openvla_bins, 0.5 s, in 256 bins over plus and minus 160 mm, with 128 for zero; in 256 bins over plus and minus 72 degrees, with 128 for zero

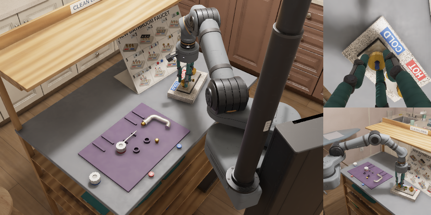R 110 -125 1553, -1 72 70, -93 -26 26, 34. Base. Camera 1072, 0 -72 -70

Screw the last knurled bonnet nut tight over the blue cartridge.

128 128 128 127 202 200 44 128 128 128
